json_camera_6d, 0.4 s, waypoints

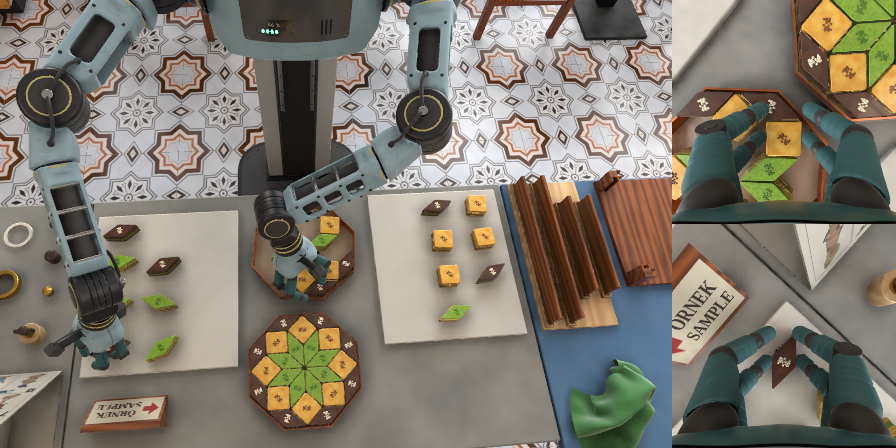R -456 246 959, -31 63 71, -73 -63 25, 16, tips 19 -16 131, 19 16 131, -19 21 132, -19 -21 132. L -59 124 1040, 23 63 74, -70 63 -33, 34, tips 19 27 130, 19 -23 130, -19 -28 131, -19 29 131. Base. Camera 1808, 6 -41 -91
{"right": {"position": [-0.456, 0.246, 0.959], "rotation": [-0.605, 0.443, -0.662, -0.734, -0.633, 0.246], "gripper": 0.016, "thumb": [0.019, -0.016, 0.131], "index": [0.019, 0.016, 0.131], "middle": [-0.019, 0.021, 0.132], "ring": [-0.019, -0.021, 0.132]}, "left": {"position": [-0.059, 0.124, 1.040], "rotation": [0.675, 0.448, -0.587, -0.703, 0.632, -0.326], "gripper": 0.034, "thumb": [0.019, 0.027, 0.130], "index": [0.019, -0.023, 0.130], "middle": [-0.019, -0.028, 0.131], "ring": [-0.019, 0.029, 0.131]}, "base": [0.000, 0.000, 0.000]}

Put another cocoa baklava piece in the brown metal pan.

{"right": {"position": [-0.455, 0.240, 0.943], "rotation": [-0.605, 0.443, -0.662, -0.733, -0.634, 0.246], "gripper": 0.003, "thumb": [0.019, -0.012, 0.128], "index": [0.019, 0.008, 0.127], "middle": [-0.019, 0.008, 0.126], "ring": [-0.019, -0.008, 0.127]}, "left": {"position": [-0.059, 0.118, 1.026], "rotation": [0.675, 0.448, -0.586, -0.703, 0.632, -0.326], "gripper": 0.049, "thumb": [0.019, 0.032, 0.131], "index": [0.019, -0.032, 0.131], "middle": [-0.019, -0.033, 0.131], "ring": [-0.019, 0.033, 0.131]}, "base": [0.000, 0.000, 0.000]}
